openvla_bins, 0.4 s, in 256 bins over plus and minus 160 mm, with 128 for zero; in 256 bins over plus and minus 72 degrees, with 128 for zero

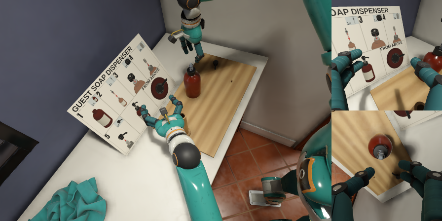R 103 -213 739, 16 43 89, -47 -76 45, 43, tips 0 -30 146, 12 28 147, -12 32 147. L -25 -21 678, -34 -60 72, 91 -41 8, 84, tips 0 51 145, 12 -50 147, -12 -50 147. Base. Camera 765, -17 -51 -84

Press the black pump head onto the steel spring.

123 92 146 138 163 188 94 128 128 128 128 128 128 128 127 128 128 128 128 128 128 128 173 128 128 128 128 128 128 128 128 128 128 128 128
